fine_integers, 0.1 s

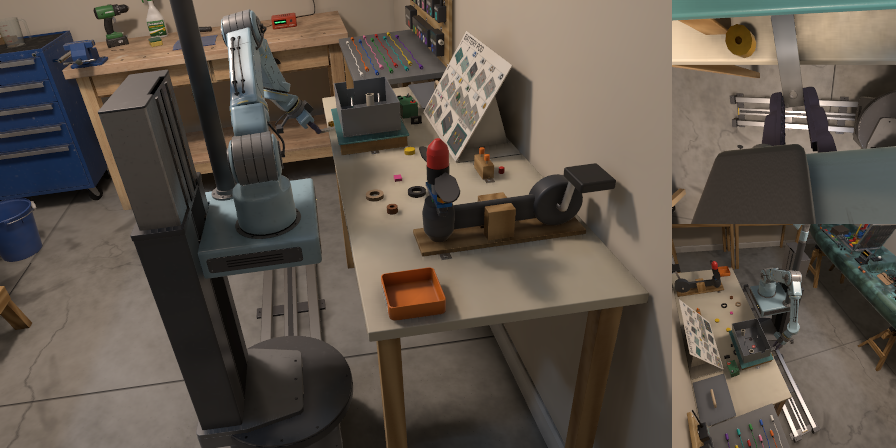R 210 585 838, 58 12 -80, 20 -98 0, 19. Base. Camera 214 -1201 1539, 1 85 -52, 99 -8 -11
21017,58456,83835,-29100,-2963,-9564,1850,0,0,0

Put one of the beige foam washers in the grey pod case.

22229,59779,83835,-29830,-34,-9805,0,-1,11,0
